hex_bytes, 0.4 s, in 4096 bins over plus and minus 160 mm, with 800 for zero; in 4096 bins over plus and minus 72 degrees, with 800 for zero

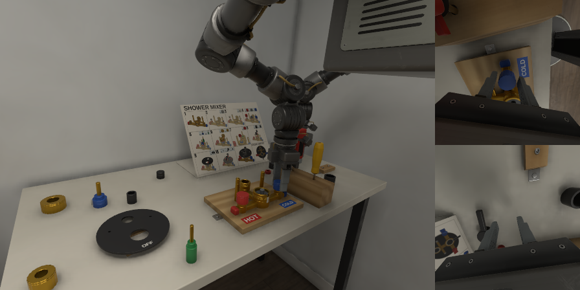R 344 329 940, 0 100 0, 64 0 -77, 40. L 210 317 667, 0 100 0, 16 0 -99, 44. Base. Camera 386, 1 29 96, 100 -4 0

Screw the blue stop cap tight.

800800800800800800A258028027FE7FF7FB2C399D800800800
